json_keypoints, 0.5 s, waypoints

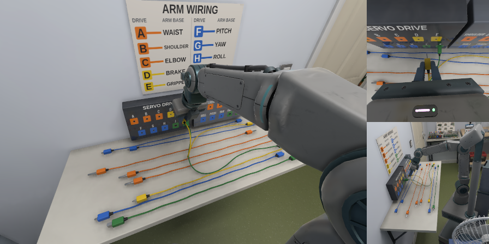R 477 209 143, 42 25 -87, 52 -86 0, 15. Base. Head 6 36. Camera 10 159 464, 81 9 -58, 11 -99 0
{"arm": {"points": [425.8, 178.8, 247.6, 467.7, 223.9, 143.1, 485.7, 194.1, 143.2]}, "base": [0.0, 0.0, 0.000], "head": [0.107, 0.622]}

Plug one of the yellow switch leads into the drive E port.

{"arm": {"points": [462.8, 180.1, 238.6, 512.0, 214.3, 134.2, 520.7, 196.3, 134.3]}, "base": [0.3, 0.0, 0.000]}
